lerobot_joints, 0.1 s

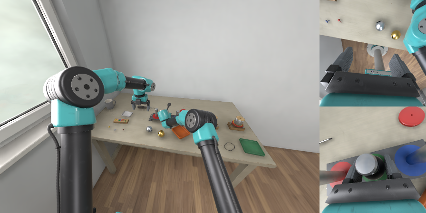R joints -19 70 78 -114 36 -60, 857 68 58, 78 -9 -62, -12 -99 0, 55. L joints -11 31 90 -22 65 22, 649 240 272, 0 0 -100, 0 -100 0, 94. Camera 57 14 719, 81 13 -57, 15 -99 0
{"right_j1.pos": -18.8, "right_j2.pos": 69.7, "right_j3.pos": 78.0, "right_j4.pos": -114.4, "right_j5.pos": 36.0, "right_j6.pos": -60.1, "right_grip.pos": 59, "left_j1.pos": -11.2, "left_j2.pos": 31.1, "left_j3.pos": 89.9, "left_j4.pos": -21.8, "left_j5.pos": 64.7, "left_j6.pos": 21.5, "left_grip.pos": 100}

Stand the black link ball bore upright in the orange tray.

{"right_j1.pos": -19.1, "right_j2.pos": 69.0, "right_j3.pos": 78.2, "right_j4.pos": -113.5, "right_j5.pos": 36.0, "right_j6.pos": -60.9, "right_grip.pos": 48, "left_j1.pos": -11.2, "left_j2.pos": 31.1, "left_j3.pos": 89.9, "left_j4.pos": -21.8, "left_j5.pos": 64.7, "left_j6.pos": 21.5, "left_grip.pos": 100}
